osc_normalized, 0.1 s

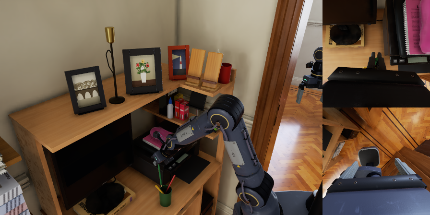R 420 -201 505, 0 0 -100, 0 -100 0, 110. L 352 544 240, 41 35 -84, 62 -79 -2, 6. Camera -558 597 1034, 88 -7 -48, -9 -100 -1

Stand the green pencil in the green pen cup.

[0.000, 0.000, 0.000, 0.000, 0.000, 0.000, -1.00, -0.013, -0.014, -0.097, 0.000, 0.000, 0.000, 0.99]
